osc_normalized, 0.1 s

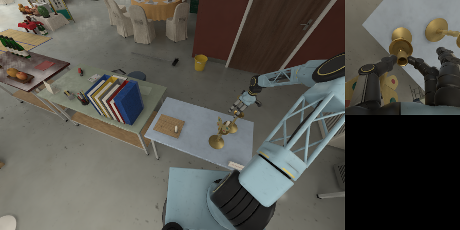R 728 -301 290, 0 0 -100, -54 84 0, 22, tips 0 -25 175, 30 94 177, 0 21 178, -30 94 176. Base. Camera 13 208 1133, 59 4 -81, 7 -100 0

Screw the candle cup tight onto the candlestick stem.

[0.001, -0.008, -0.018, 0.000, 0.000, 0.000, 0.91, 0.000, 0.000, 0.000, 0.000, 0.000, 0.000, 0.000, 0.000, 0.000, 0.000, 0.000, 0.000, 0.000, 0.000, 0.000]
